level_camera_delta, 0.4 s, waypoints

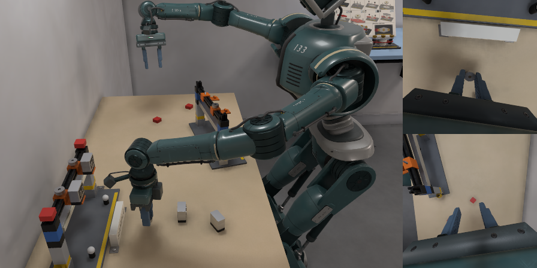R -195 477 1352, 7 97 -25, -96 0 -26, 43. L -153 685 719, 0 100 0, 10 0 99, 23. Base. Camera 734, -1 51 86, 100 1 0

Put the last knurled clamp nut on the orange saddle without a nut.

R500500500 L540447626501460500478 B500500500
